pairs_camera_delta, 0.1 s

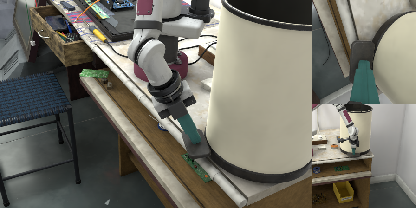R 87 75 837, 43 71 55, 89 -45 -12, 0. Camera 1320, 3 -84 -55

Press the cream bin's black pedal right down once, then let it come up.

position x=+0 y=+11 z=+7 rotation rx=-0.1 ry=-0.2 rz=+0.4 grip=+1
